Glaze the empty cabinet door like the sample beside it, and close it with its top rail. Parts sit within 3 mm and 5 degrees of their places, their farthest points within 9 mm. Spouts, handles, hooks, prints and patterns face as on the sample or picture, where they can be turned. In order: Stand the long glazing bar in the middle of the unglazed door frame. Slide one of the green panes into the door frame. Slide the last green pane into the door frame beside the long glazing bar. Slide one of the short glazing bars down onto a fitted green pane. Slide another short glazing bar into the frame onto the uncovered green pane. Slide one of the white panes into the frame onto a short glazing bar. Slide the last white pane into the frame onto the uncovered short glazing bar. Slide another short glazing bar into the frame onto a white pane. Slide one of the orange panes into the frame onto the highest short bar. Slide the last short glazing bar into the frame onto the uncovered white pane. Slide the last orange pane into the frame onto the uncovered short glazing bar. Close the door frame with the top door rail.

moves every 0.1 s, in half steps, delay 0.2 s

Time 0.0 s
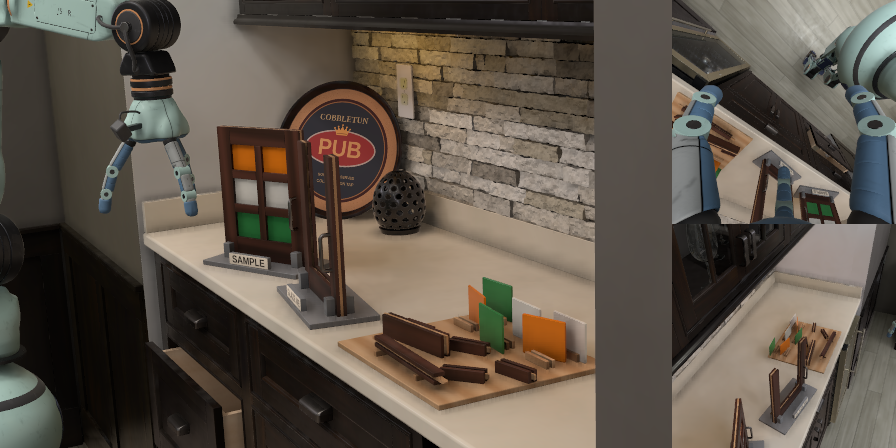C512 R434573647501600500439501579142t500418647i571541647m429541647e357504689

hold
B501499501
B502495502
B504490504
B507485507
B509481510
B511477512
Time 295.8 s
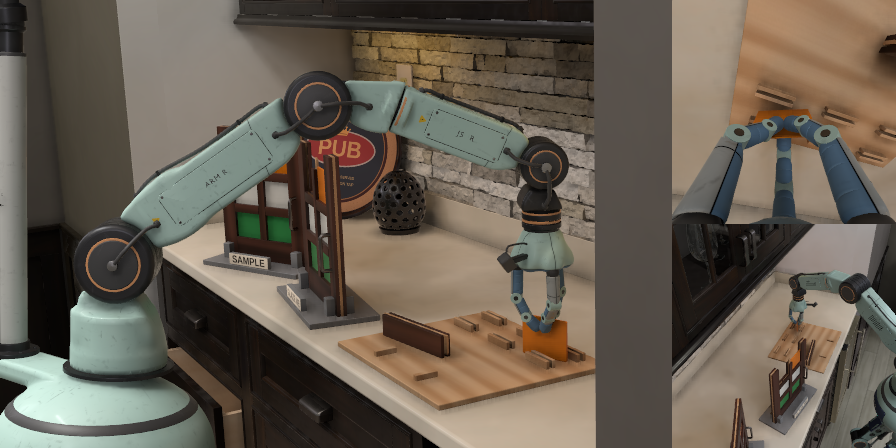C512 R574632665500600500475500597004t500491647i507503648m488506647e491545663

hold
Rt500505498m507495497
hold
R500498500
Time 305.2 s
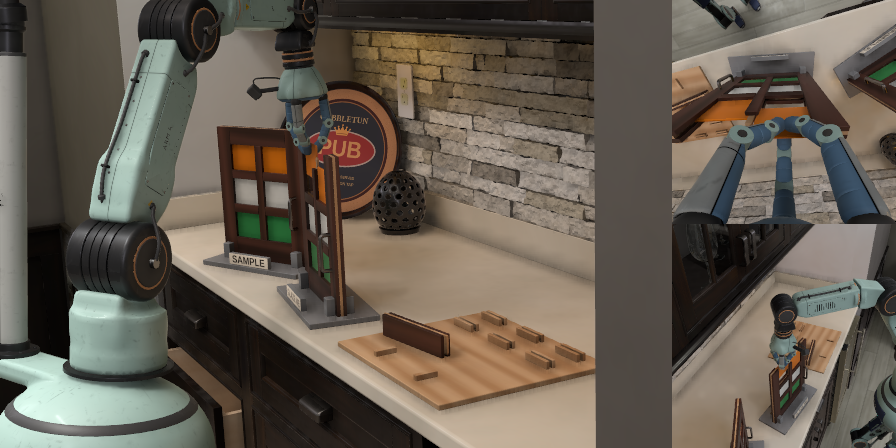C512 R483576771507600499530498595002t500493647i508504647m490506648e438515695

R498526500
R500514502
Rt500503498i497498498m506495496
Rt500501500i499499500m502499499
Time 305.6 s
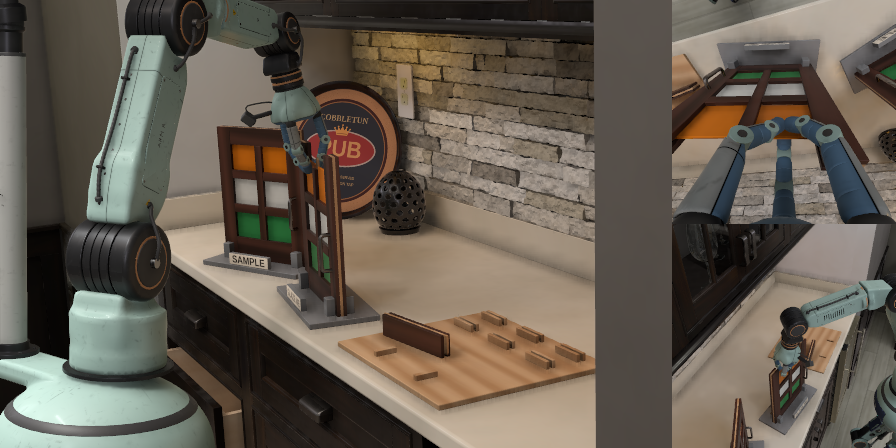C512 R483584770519598503528491596002t500493647i507504646m490506648e434512691

Rt500499500i501501500m499501500
Rt500497500i503502500m497502500
Rt500495500i505503500m496502500
Rt500487499i507504500m493504499
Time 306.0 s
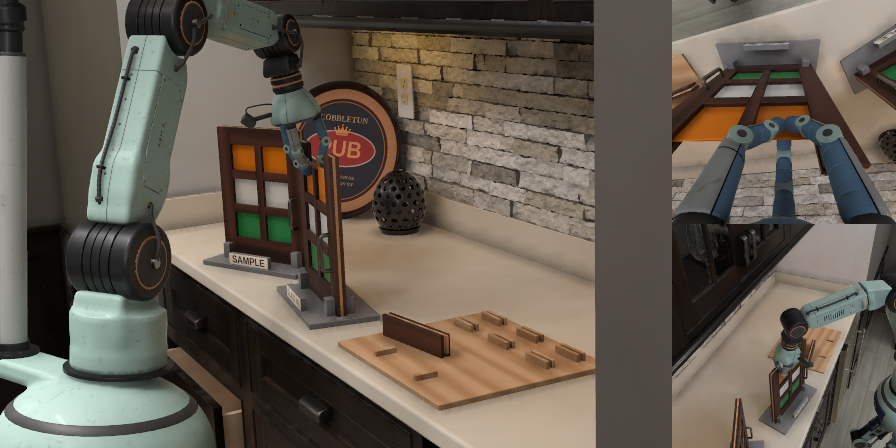C512 R483584771519598504528491596003t500493647i508504647m489507648e434512691

Rt500490499m496502499
Rt500495499m499501499
hold
hold
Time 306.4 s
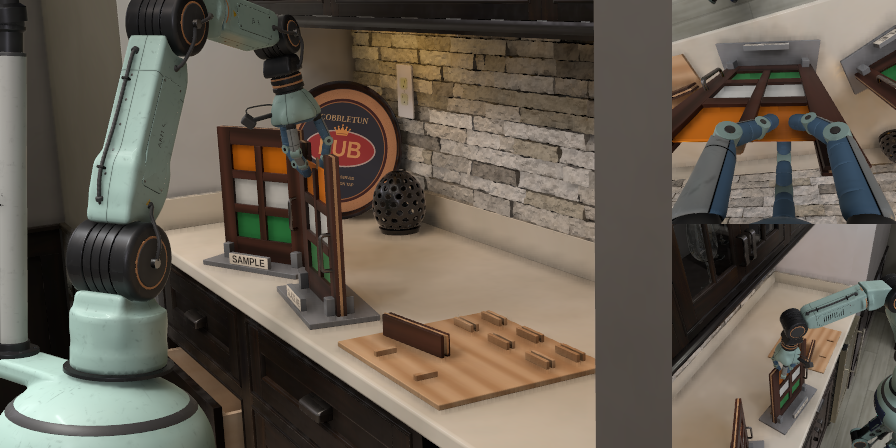C512 R483585771519598503528491596019t500482647i514508647m483510647e434513691

R498478500m501499500
R492458498
R469460491
R446474485
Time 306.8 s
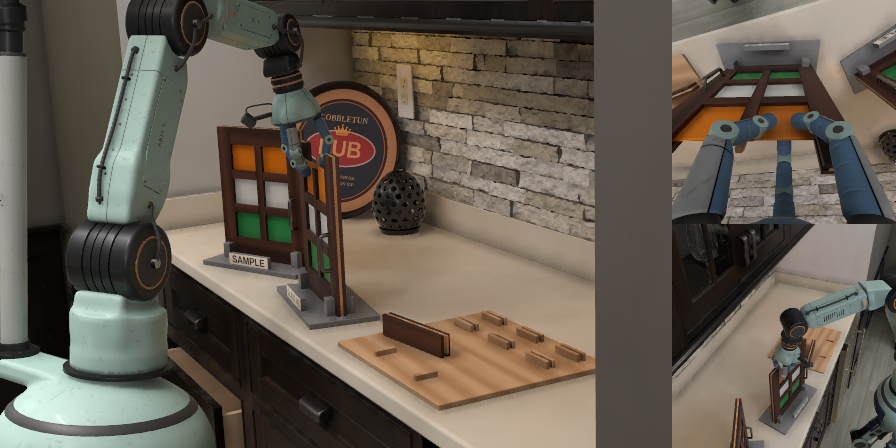C512 R483583771519598503528491596020t500482646i515509647m484510647e434512691

R428486481
R425492478
R450496486
R482498496
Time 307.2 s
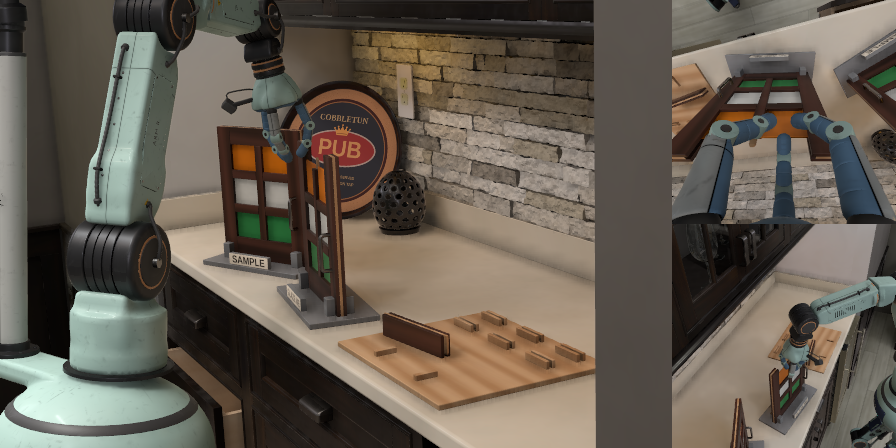C512 R473576768519598504528491596020t500482646i515509647m484509647e429509685

R500500500
hold
hold
hold
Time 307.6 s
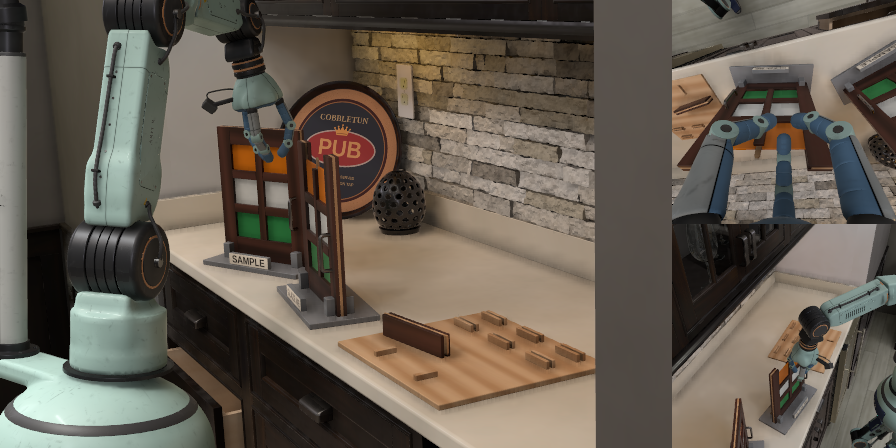C512 R466576766519598504528491596020t500482646i515509647m484509647e427508682

hold
hold
R512516466500498502500t500488500i511506500m489506500
R522532431499494504500
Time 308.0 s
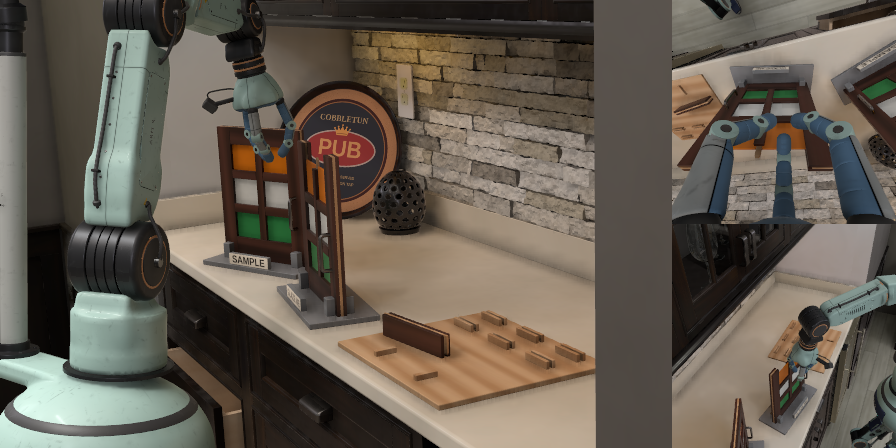C512 R466576766519598503528491596020t500482646i515509647m484509647e427508682

R521536408499492506500
R514534405497492505500
R511534402497492503500
R511534402497490503500
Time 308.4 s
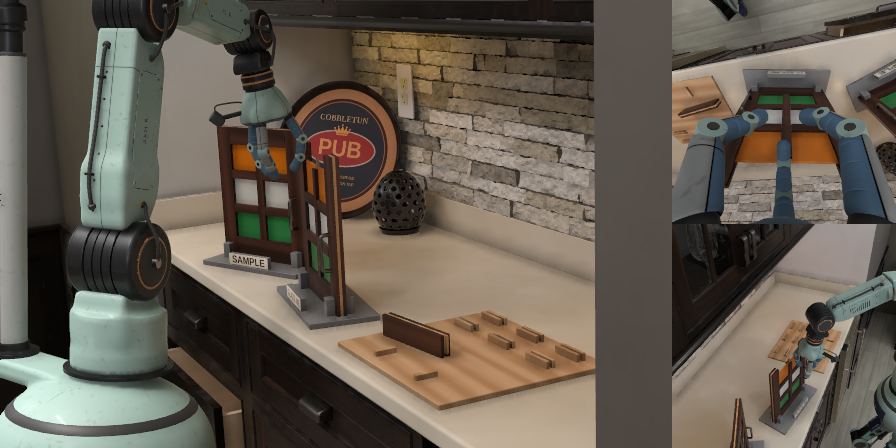C512 R470582751515599504524493597043t500470646i525514647m474514647e425506673

R517532401497490505500
R526532405497492505500
R539532411497492503500
R550532417497492503500
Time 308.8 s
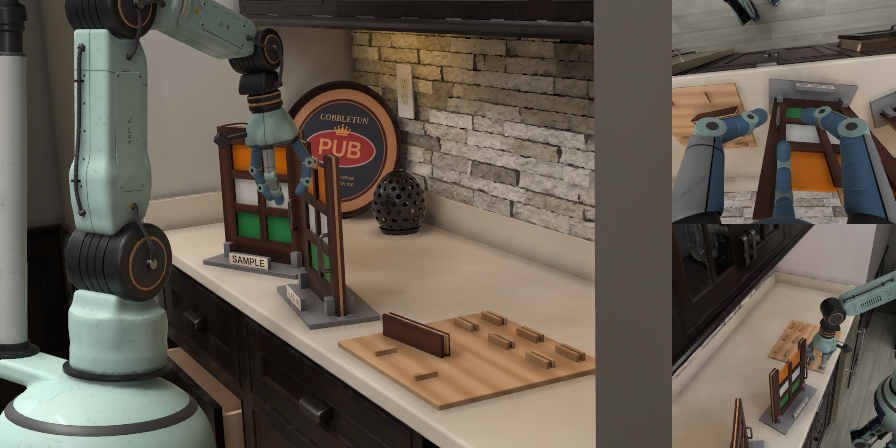C512 R473590730512599503517495598044t500470646i526515647m474515647e419503661

R560532426497492503500
R570536430497492505500
R576536438497492505500
R579536444497492503500
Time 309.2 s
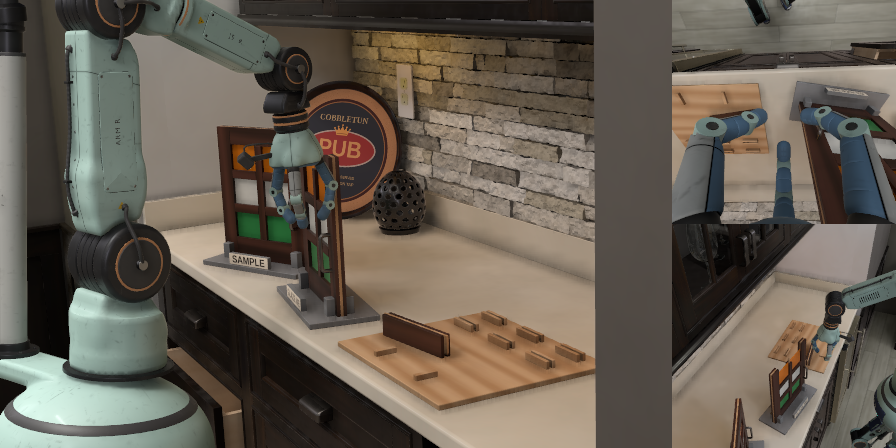C512 R484597712508600503511496599044t500470646i526515647m474515647e415503659

R584538450497490503500
R584540456497490503500
R585544460497492503500
R585548460498492501500
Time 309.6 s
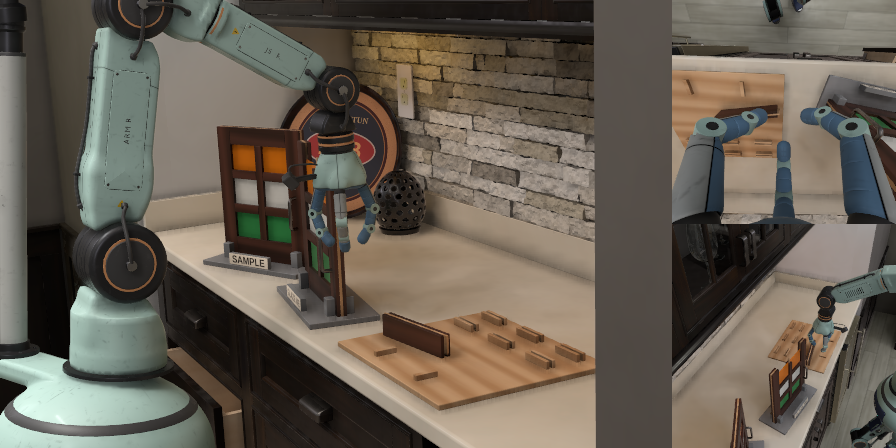C512 R501605700504600502504498600044t500470646i526515647m474515647e425505667

R578550465498492501500
R567550468498492501500
R550548473498494501500
R534542477498496501500
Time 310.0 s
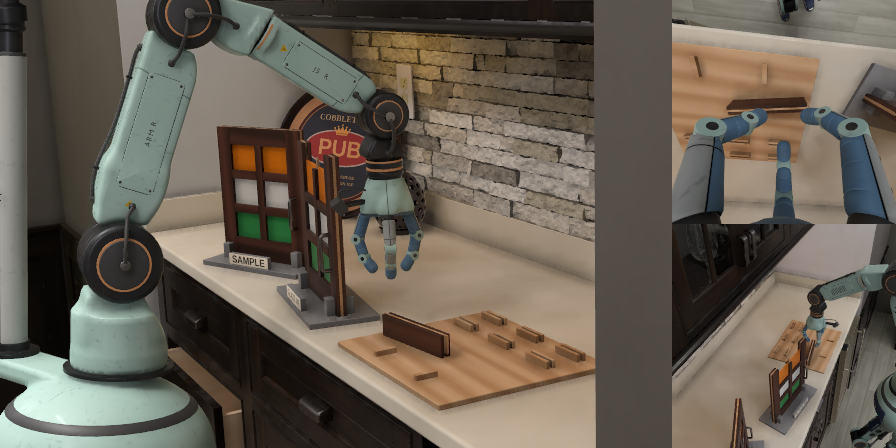C512 R519615692501600501498499600044t500470646i526515647m474515647e443509671

R517524490
R505508497
hold
hold
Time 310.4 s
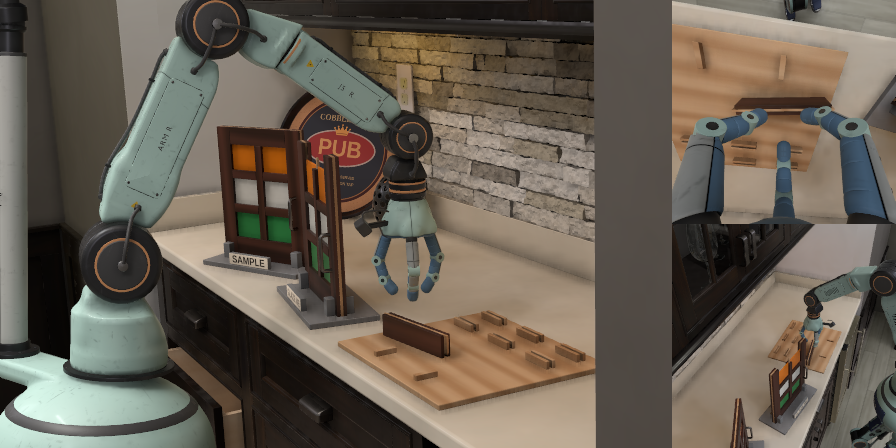C512 R525623688500600500495500600044t500470646i526515647m474515647e453514672

hold
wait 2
R500532500
R500564500
R500566500
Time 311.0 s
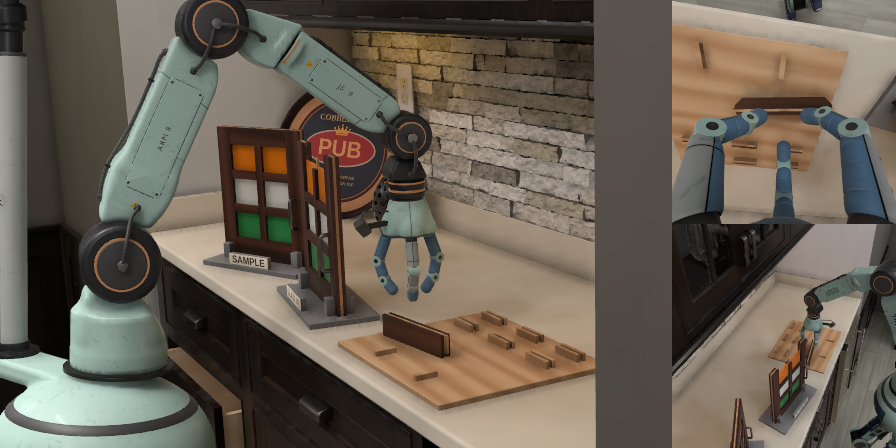C512 R525623688500600500495500600044t500470646i526515647m474515647e453513672

R500552500
R498540500
R500532500500498500500
R500516500
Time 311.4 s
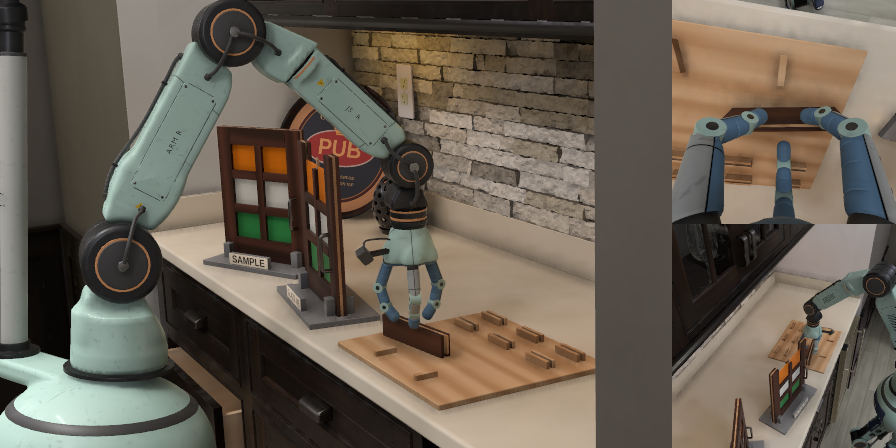C512 R525635688500600500495500600044t500470646i526515647m474515647e460517674

hold
R500500500
Rt500505501i494497500m506497500
Rt500511501i490494500m510494500
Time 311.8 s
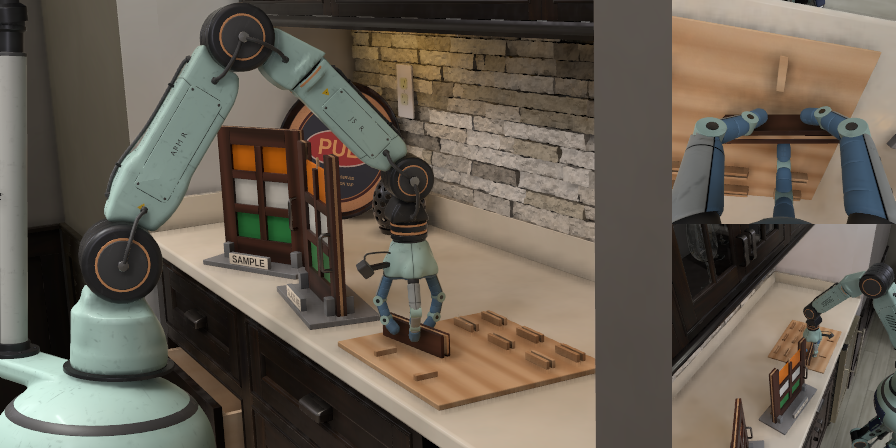C512 R525640688500600500495500600044t500470646i526515647m474515647e462519675

Rt500502500i498499499m503499499
Rt500504498i494497498m507497498
Rt500503499i498499499m503499499
Rt500507499i494497499m505497499
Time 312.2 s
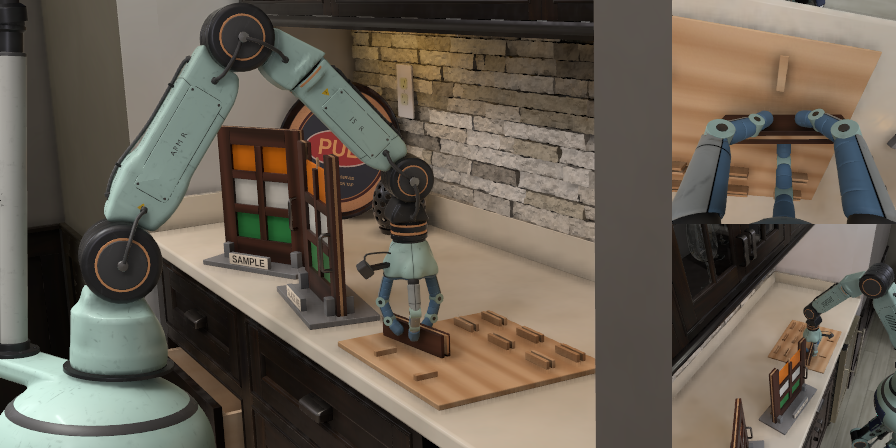C512 R525640688500600500494500600030t500477647i520511647m480511647e462519675

hold
Rm505497498
Rt500502499
Ri498500499
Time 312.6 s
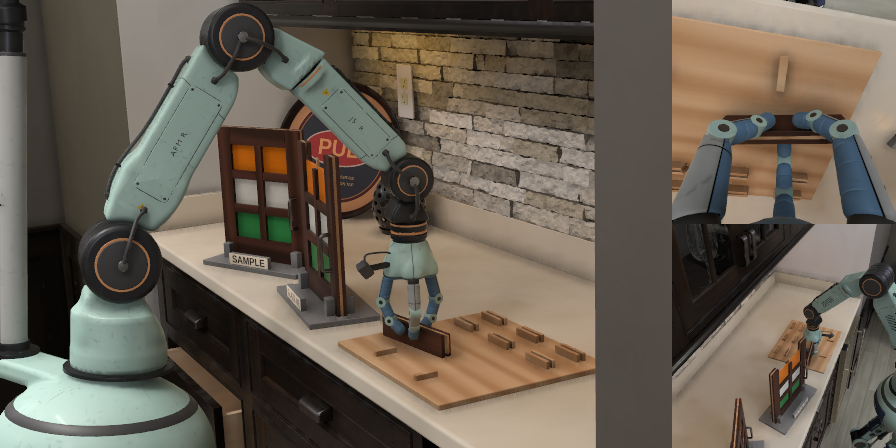C512 R525640688500600500494500600025t500480646i517509646m481511646e462519675

hold
Ri498501499
hold
R500498500
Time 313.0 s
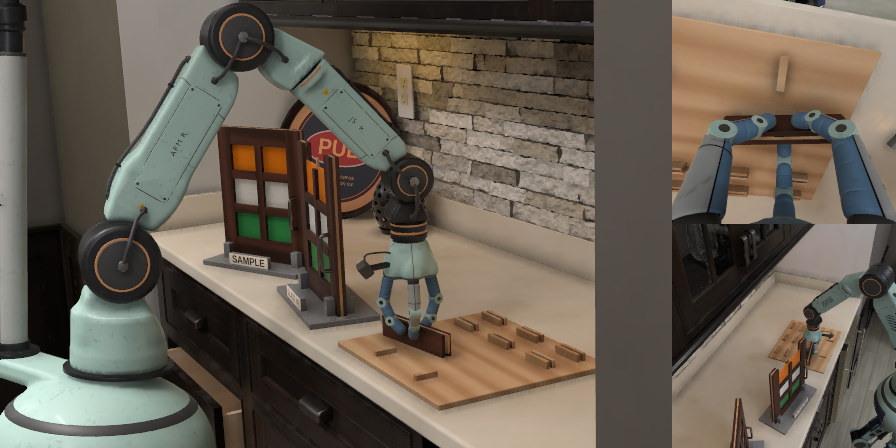C512 R525640688500600500494500600024t500481646i517509645m481511646e462519675

R500486500
R500472500
R500464500i497502500
R500466500
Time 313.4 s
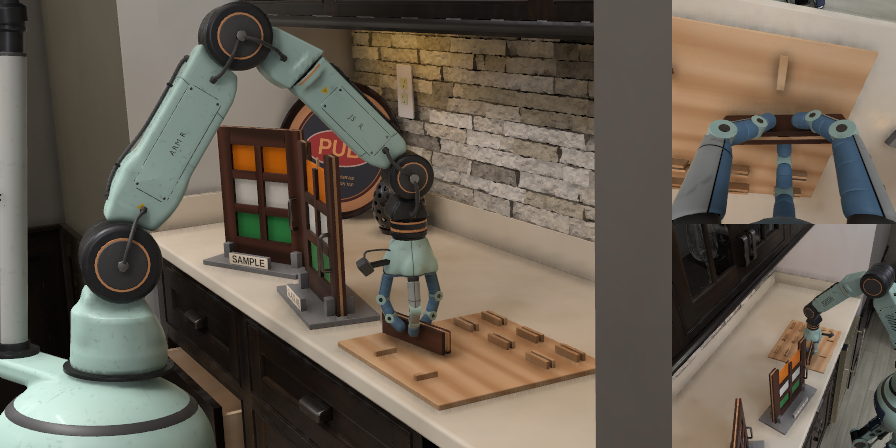C512 R525638688500600500494500600024t500481646i517509645m481511646e461518674

R500480500
R500494500
hold
hold
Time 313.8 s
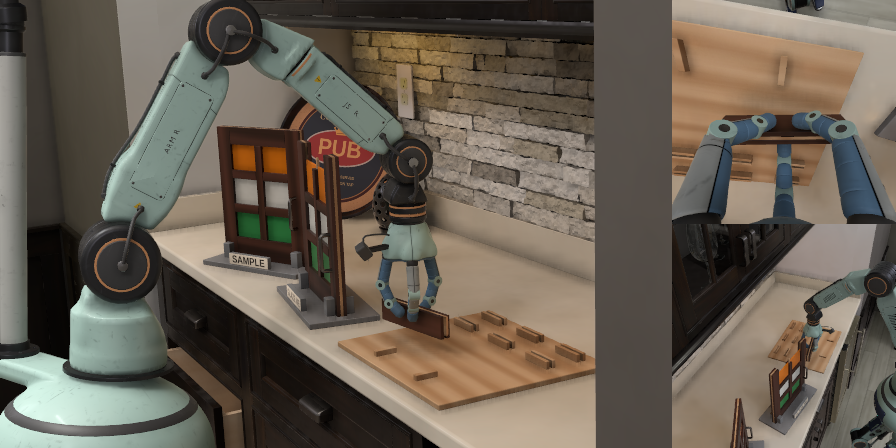C512 R525632688500600500494500600024t500481646i517510646m481511646e458516674

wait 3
R486464515502504500500
R470428532502506500500
R456412537500508500500
R451416534500508500500
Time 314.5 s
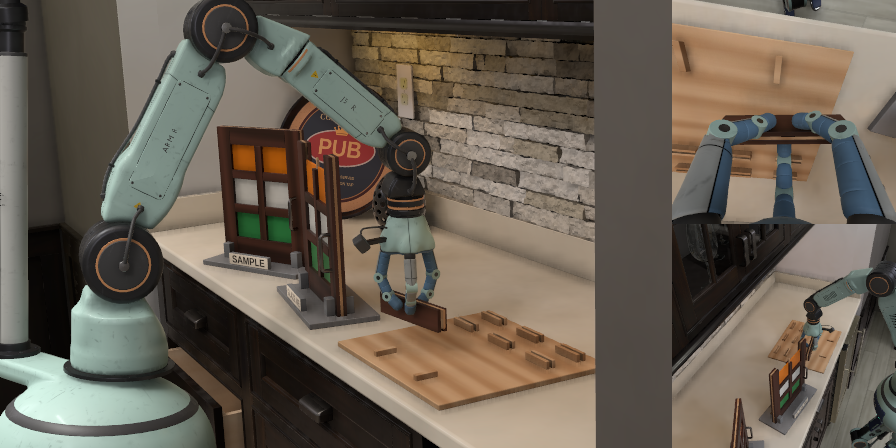C512 R523627690500600501496499600024t500481646i517510646m481511646e456515673

R450418529500506500500
R447418527500506502500
R443418526501508502500i498499499
R443416526502508500500
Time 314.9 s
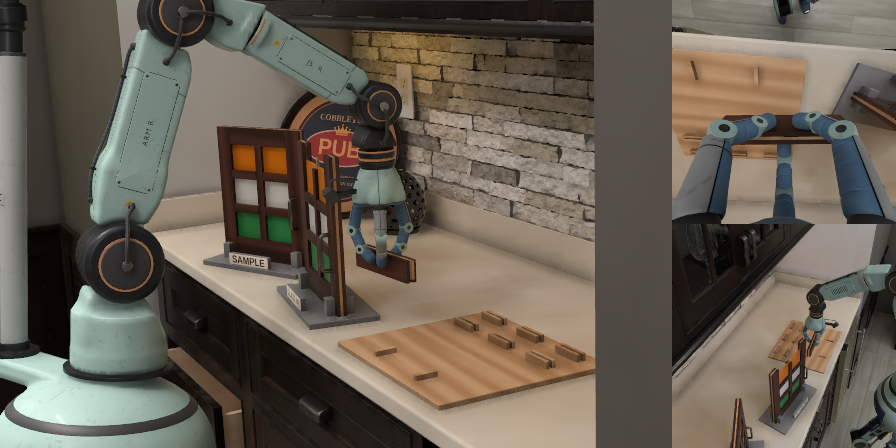C512 R512608697501600500502500600024t500481646i517510646m481511646e440508671

R442416528502508500500
R446418529500508502500
R452418532500506502500
R454418539501506502500
